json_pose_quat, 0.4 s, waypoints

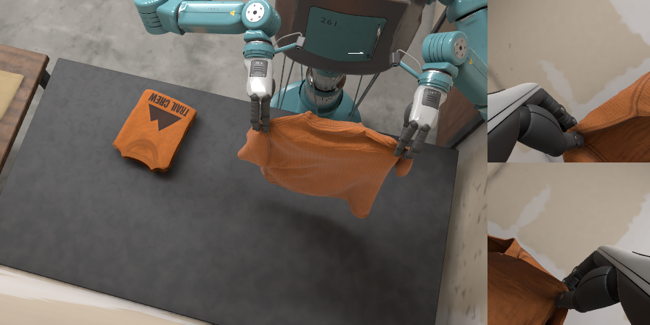R 507 -146 559, 63 15 -76, 77 0 64, 0, tips 16 40 126, 22 53 126, 4 48 125. L 508 144 562, 64 -14 -76, -77 0 -64, 0, tips 16 -35 125, 22 -49 125, 4 -48 125. Base. Camera 901 -85 1528, -30 -8 -95, -21 98 -2
{"right": {"position": [0.507, -0.146, 0.559], "rotation": [0.189, 0.645, 0.682, 0.290], "gripper": 0.000, "thumb": [0.016, 0.040, 0.126], "index": [0.022, 0.053, 0.126], "middle": [0.004, 0.048, 0.125]}, "left": {"position": [0.508, 0.144, 0.562], "rotation": [0.196, -0.644, 0.681, -0.288], "gripper": 0.000, "thumb": [0.016, -0.035, 0.125], "index": [0.022, -0.049, 0.125], "middle": [0.004, -0.048, 0.125]}, "base": [0.000, 0.000, 0.000]}

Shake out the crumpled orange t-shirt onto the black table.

{"right": {"position": [0.507, -0.146, 0.563], "rotation": [0.192, 0.644, 0.682, 0.290], "thumb": [0.020, 0.082, 0.102], "index": [0.018, 0.024, 0.111], "middle": [0.005, 0.035, 0.117]}, "left": {"thumb": [0.021, -0.076, 0.104], "index": [0.017, -0.023, 0.111], "middle": [0.005, -0.035, 0.117]}}
